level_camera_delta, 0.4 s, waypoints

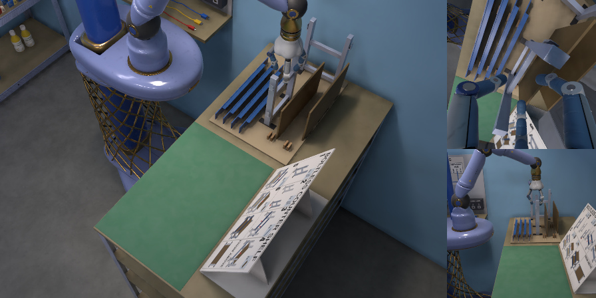R 210 1042 989, 4 100 -1, 81 -4 -59, 56, tips 0 -36 146, 31 18 147, -31 18 146. Base. Camera 1259, 1 83 55, 100 -1 0

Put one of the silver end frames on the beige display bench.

R495562502501500504501t500499500i500500500m500500500 B500500500
